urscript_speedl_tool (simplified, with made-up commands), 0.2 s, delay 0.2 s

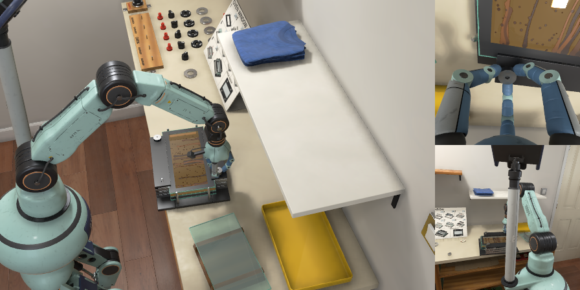R -40 1398 1183, 0 100 1, 20 -1 98, 22, tips 0 -19 146, 17 9 146, -17 10 146. Base. Camera 1491, -2 73 68, 100 3 0

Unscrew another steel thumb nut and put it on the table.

speedl(in_tool([0.000, 0.000, 0.000, -0.01, 0.01, -2.06]), a=5)
rq_move(242)
set_thumb([0.000, 0.000, 0.000])
set_index([0.000, 0.000, 0.000])
set_middle([0.000, 0.000, 0.000])
set_base([0.000, 0.000, 0.00])
